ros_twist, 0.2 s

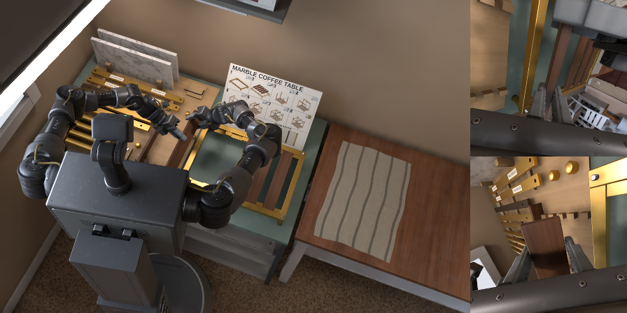R 626 -77 158, 14 69 -71, -14 -70 -70, 52. L 529 -50 174, -14 -69 -71, -14 -69 71, 11. Base. Camera -461 -337 1849, 49 3 -87, 16 -99 5

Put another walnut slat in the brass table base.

right_twist: {linear: {x: 0.000, y: 0.000, z: 0.000}, angular: {x: -0.02, y: -0.01, z: 0.00}}
right_gripper: {position: 0.012}
left_twist: {linear: {x: 0.000, y: 0.000, z: 0.000}, angular: {x: 0.00, y: 0.00, z: 0.00}}
left_gripper: {position: 0.000}
cmd_vel: {linear: {x: 0.000, y: 0.000}, angular: {z: 0.00}}
